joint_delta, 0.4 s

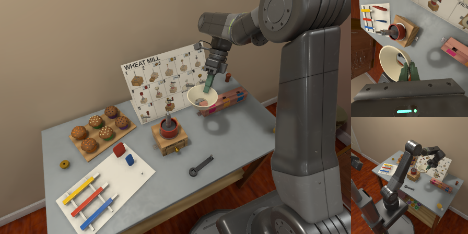R joints 6 47 64 21 92 131, 572 -32 249, -32 39 -86, 55 -66 -50, 5. Torso joints 526. Base. Camera 116 281 764, 58 -22 -79, -38 -93 -1

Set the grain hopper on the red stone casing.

R415466475533525598495 B500500500
